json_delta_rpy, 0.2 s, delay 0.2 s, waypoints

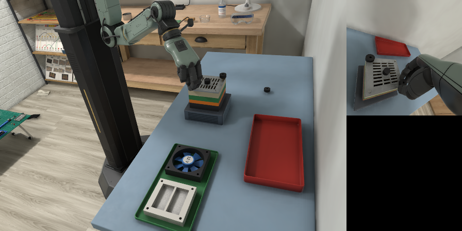R 470 -108 152, -1 0 -100, 83 -55 0, 16, tips 20 39 148, 31 73 149, 8 74 149, -13 49 72. Camera 876 -818 623, -46 66 -60, 86 50 -12

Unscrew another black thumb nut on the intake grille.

{"arm": {"position": {"x": 0.2, "y": -0.9, "z": 0.9}, "rotation": {"roll": 0.4, "pitch": -0.3, "yaw": 28.9}, "grip": 0.01, "thumb": {"thumb_x": 0.0, "thumb_y": 18.8, "thumb_z": -6.4}, "index": {"index_x": -1.2, "index_y": -8.6, "index_z": -2.9}, "middle": {"middle_x": -1.0, "middle_y": -9.6, "middle_z": -3.9}, "ring": {"ring_x": 0.0, "ring_y": 1.5, "ring_z": -4.0}}}
